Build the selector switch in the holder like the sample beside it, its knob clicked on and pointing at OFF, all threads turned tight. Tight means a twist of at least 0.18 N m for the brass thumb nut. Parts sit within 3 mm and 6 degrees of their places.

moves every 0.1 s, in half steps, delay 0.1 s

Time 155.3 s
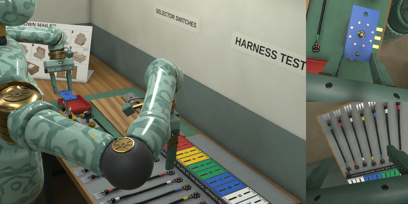C525 R509641463501600501452500588110e491602394 L418661605520592466416499446049e335609617

L498514494
L498522494
L499526498500502500500
L500526500
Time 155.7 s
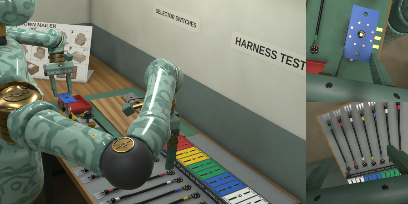C525 R509641463501600501452500588110e491602394 L418666604520592467415500447049e335609617

L500526500
L499524498
L500522500
L499522498
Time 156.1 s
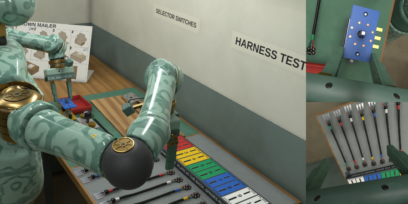C525 R509641463501600501452500588110e491602394 L418671604520592467415500447049e336609618

L499520498
L500512500
hold
hold
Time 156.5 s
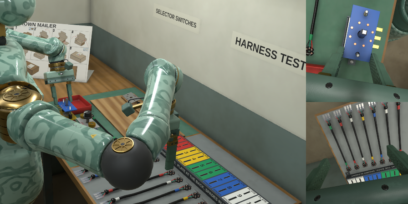C525 R508641463501600501452500588110e491602394 L418673604520592467415500448049e336609618

hold
L500502500
L500496500
L498492501
L498492501
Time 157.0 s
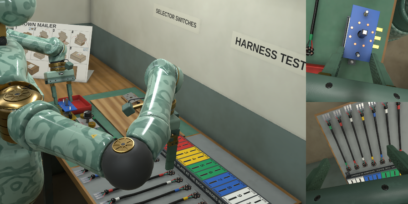C525 R509641464500600501452500588110e491602394 L418672604520592467415500447049e336609618

L498498501
L500502500
L500508500
L500510500
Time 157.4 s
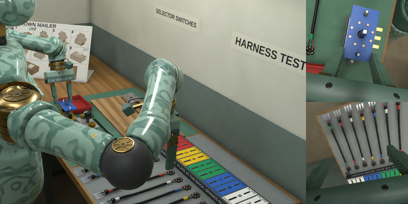C525 R509641463501600501452500588110e491602394 L418672604520592467415500447049e336609618

hold
L500502500
hold
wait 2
L497514499
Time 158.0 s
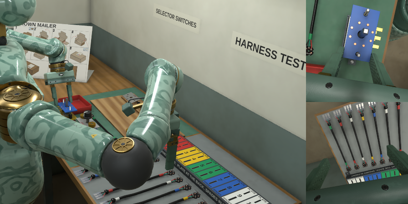C525 R509641463501600501452500588110e491602394 L418674604520592467415500447049e336609618

L497528499501500502500
L499522498
hold
hold
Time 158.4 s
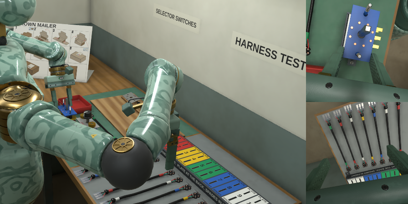C525 R509641463501600501452500588110e491602394 L418678604519592467415499447049e338609619

hold
L500500500500500500511
hold
hold
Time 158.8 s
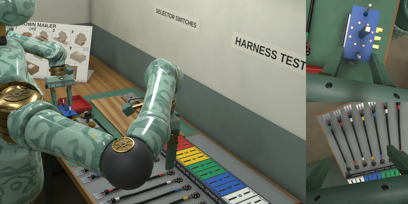C525 R509641463501600501452500588110e491602394 L418678604519593467415499447060e338609619

hold
L497484499
L498458501
L503430501500504500500
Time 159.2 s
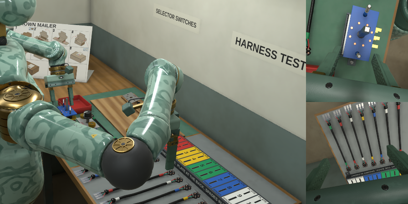C525 R509641463501600501452500588110e491602394 L418674604519593467415499447060e336609618

L508412502500512500500
L521426508500530500500
L538464511497552499500
L546496513497568499500
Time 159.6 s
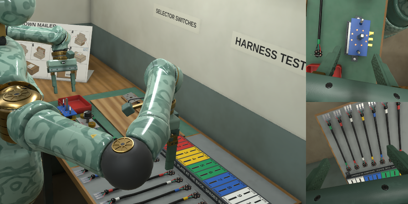C525 R508641463501600501452500588110e491602394 L422660605513592464406500466060e344605621

L545510514497574499500
L539512513497574499500
L536512512497572499500
L536512515498572501500
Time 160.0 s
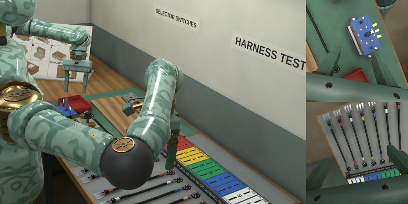C525 R509641463501600501452500588110e492602394 L430662608495591460401500513060e359600625

L537512517498572501500
L537512517498572501500
L537512517498574501500
L538512519498574501500
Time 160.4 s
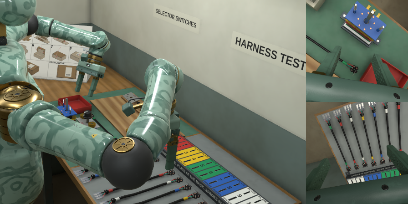C525 R509641463501600501452500588110e491602394 L439665612472591469425499566060e384600625

L539512520498572501500
L540514522498572501500
L540512522499572503500
L542512521501572502500
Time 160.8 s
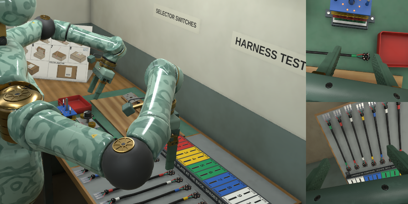C525 R509641463501600501452500588110e491602394 L447668616458590486469500595060e400602621

L542512521501572502500
L543512523501572502500
L544512524501574502500
L546512523501574502500
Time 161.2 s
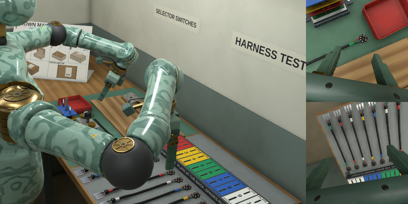C525 R509641463501600501452500588110e491602394 L457671621455589509521500598060e411607616

L547512522503574501500
L548512524502572499500
L550512523502572499500
L552512522503572501500
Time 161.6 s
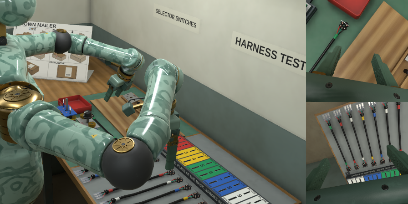C525 R509641463501600501452500588110e491602394 L467674625465588531567501574060e415613613

L552512519503574501500
L552510519502574499500
L552510519503574498500e489520505
L552512519503574498500
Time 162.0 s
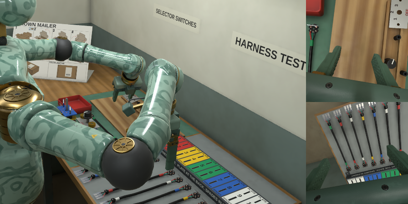C525 R509641463501600501452500588110e491602394 L478677629484587546595501530060e415620612

L554512518503574498500
L553510516502574496500
L555510515502574496500
L554510513502574496500
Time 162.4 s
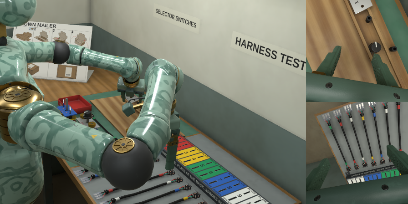C525 R509641463501600501452500588110e491602394 L489679632510587548597501477060e412623613

L555510512502574496500
L556510510501574494500
L559510510501574494500
L558510513501566494500
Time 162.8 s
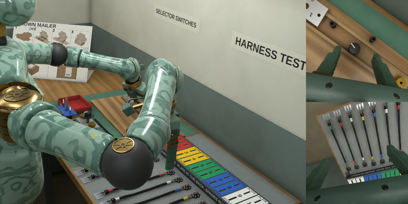C525 R509641463501600501452500588110e491602394 L500682635534586537572501431060e410626613

L559512515501550494500
L547508510500532496500
L525500506
L507496503501504497500
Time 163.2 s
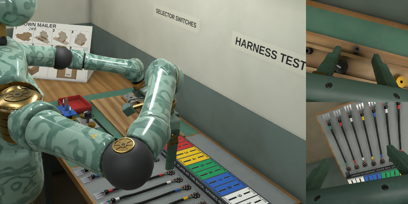C525 R509641463500600501452500588110e491602394 L510685636544586527552500415060e415627610

hold
hold
L503508505501498497468
L507518507
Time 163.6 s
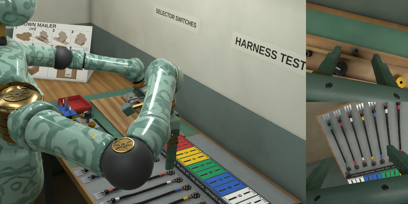C525 R509641463501600501452500588110e492602394 L510685637545585528553500415060e415627610

L510524508
L511524507502500499500
L510524505
L507522503
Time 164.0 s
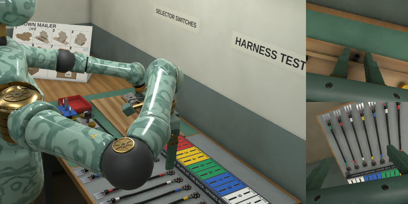C525 R509641463501600501452500588110e492602394 L512691639545585528553500415028e418630606

L502512503
hold
hold
hold
L499498498500500500481
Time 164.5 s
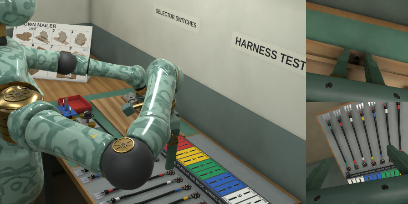C525 R509641463501600501452500588110e492602394 L513692639545585528553500415028e419630605

hold
hold
hold
L498486501500500500497
L497462499500498500505
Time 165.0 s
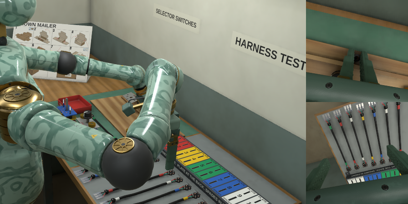C525 R509641463501600501452500588110e491602394 L512692639545585528553500415012e419630605

L486438492500488500500e478466528
L465424482500472500500
L440430469500458500500
L420446461498448501500
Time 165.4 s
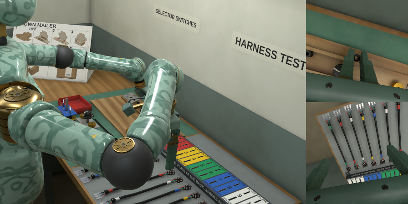C525 R509641463500600501452500588110e491602394 L510681637543584532561500420012e415625610

L410460455498442501500
L406464453499440503500
L405468451499440503500
L407468450499440503500
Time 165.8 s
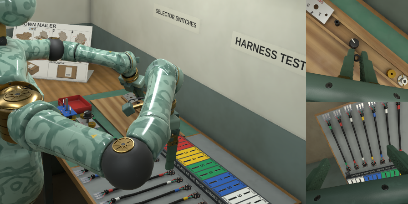C525 R509641463500600501452500588110e491602394 L490670627525584547589499454012e405619617

L406466449499438503500e497460507
L404466450499438503500e502446506
L404466450499440503500
L405468447498440504500
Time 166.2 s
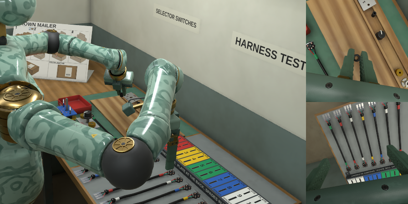C525 R509641463500600501452500588110e492602394 L471663616504584553600498495012e404610619

L404468445498438504500
L402472443499438503500
L401476442499438503500
L400482440498438504500
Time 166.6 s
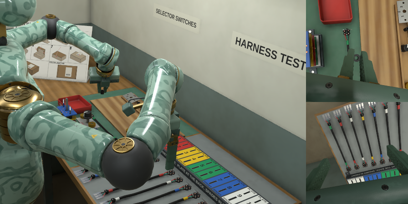C525 R509641463500600501452500588110e492602394 L451657605482585550593499536012e404594618

L401490442498442504500
L403496441499448503500
L420504449499460503500e488482500
L447514465498476501500
